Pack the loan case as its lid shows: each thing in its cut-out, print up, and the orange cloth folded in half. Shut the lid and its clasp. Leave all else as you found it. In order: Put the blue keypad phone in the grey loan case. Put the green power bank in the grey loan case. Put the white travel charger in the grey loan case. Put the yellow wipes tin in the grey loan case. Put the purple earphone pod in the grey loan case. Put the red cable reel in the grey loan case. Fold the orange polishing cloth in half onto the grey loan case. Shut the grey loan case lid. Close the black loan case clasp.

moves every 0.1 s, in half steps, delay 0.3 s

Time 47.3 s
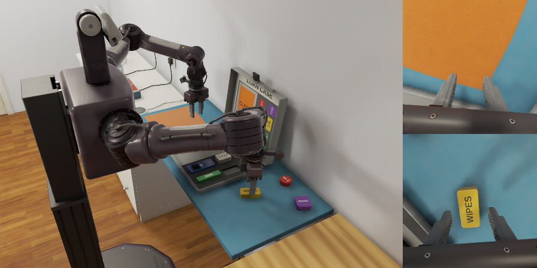C533 R546711480500600500501500400056e524610416 L497705598500600500576501564040e427613606

R498498499
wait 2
R498522499
R499540497502500501460
R499532497502500501460
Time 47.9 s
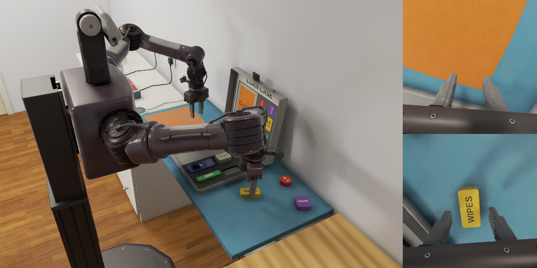C533 R547711481500600500501500400056e524610417 L497705598500600500576501564040e427613606

R501512498500500500460
R498500499
R497498498500500500460
R498498499500500500464
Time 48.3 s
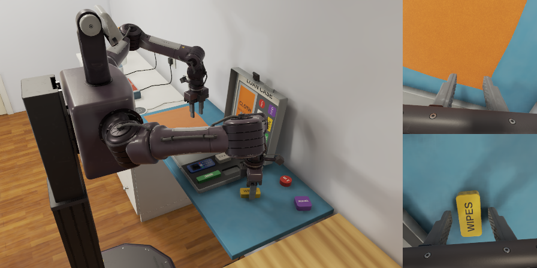C533 R547717480500600500501500400056e525613417 L497705598500600500576501564040e427613606

hold
R498498499
hold
hold
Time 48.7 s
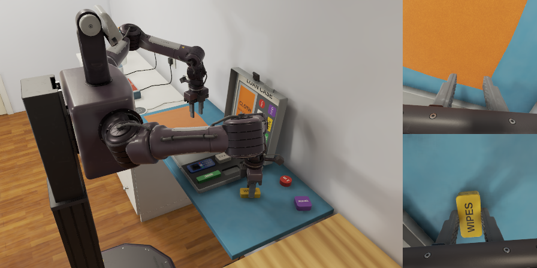C533 R547717481500600500502500400033e525613418 L497705598500600500576501564040e427613606

hold
R498480499
R498458503500498500500
R489444519500488500500e495470514
R478442539500478500500e497468529
R469460563500472500500e501474552
